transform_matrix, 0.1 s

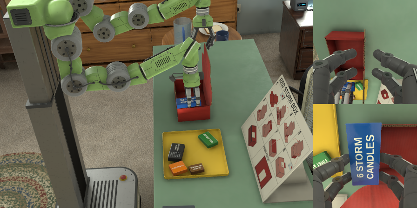R 548 -116 121, 3 -1 -100, -5 100 -1, 43, tips 18 -30 146, 18 30 146, -18 30 146, -18 -29 147. L 623 151 238, -1 -19 -98, 100 2 -1, 26, tips 18 21 147, 18 -22 147, -18 -21 146, -18 21 147. Base. Camera 453 -1561 1172, -4 81 -59, 100 -1 -8
right matrix: -0.998 -0.048 0.028 0.548 -0.049 0.999 -0.007 -0.116 -0.027 -0.008 -1.000 0.121; gripper: 0.043; thumb: 0.018 -0.030 0.146; index: 0.018 0.030 0.146; middle: -0.018 0.030 0.146; ring: -0.018 -0.029 0.147
left matrix: -0.021 1.000 -0.010 0.623 0.981 0.019 -0.191 0.151 -0.191 -0.014 -0.981 0.238; gripper: 0.026; thumb: 0.018 0.021 0.147; index: 0.018 -0.022 0.147; middle: -0.018 -0.021 0.146; ring: -0.018 0.021 0.147
base: 0.000 0.000 0.000

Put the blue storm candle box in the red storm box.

right matrix: -1.000 -0.021 0.024 0.551 -0.021 1.000 0.003 -0.059 -0.024 0.002 -1.000 0.120; gripper: 0.029; thumb: 0.018 -0.020 0.144; index: 0.018 0.017 0.144; middle: -0.018 0.017 0.144; ring: -0.018 -0.017 0.144
left matrix: -0.021 1.000 -0.010 0.623 0.981 0.019 -0.191 0.151 -0.191 -0.014 -0.982 0.238; thumb: 0.019 0.021 0.147; index: 0.018 -0.021 0.147; middle: -0.018 -0.021 0.147
